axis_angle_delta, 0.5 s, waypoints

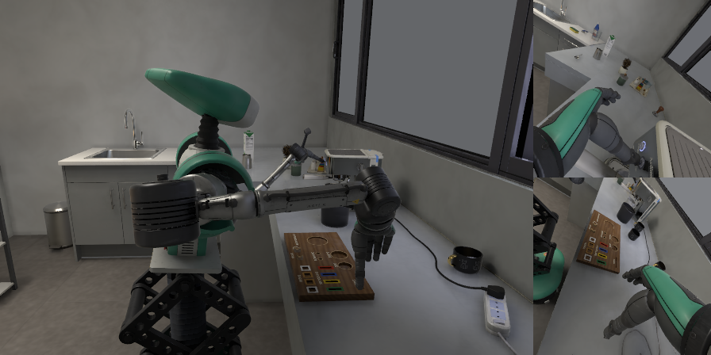R 328 -423 1042, 0 0 -100, 51 86 0, 96, tips 15 -12 123, 21 106 124, 4 106 125, -13 107 122, -28 104 102. L 579 544 1067, 85 33 -41, 36 -93 0, 96, tips 13 16 121, 21 -111 121, 4 -111 123, -13 -112 118, -28 -109 99. Base. Camera 1 -995 1395, 21 94 -25, 98 -22 1

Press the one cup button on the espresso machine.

right position: 0.1 0.0 0.0; rotation: -0.72 -0.27 0.64 0.3; thumb: 0.0 0.0 0.0; index: 0.0 0.0 0.0; ring: 0.0 0.0 0.0
left position: 0.3 -0.1 -0.1; rotation: 0.19 0.51 0.84 0.3; gripper: 9.5; thumb: 0.4 0.1 -0.1; index: 0.0 0.0 0.0; middle: 0.0 0.0 0.0; ring: 0.0 0.1 0.1; little: 0.0 0.1 0.0
base: 0.0 0.0 0.0
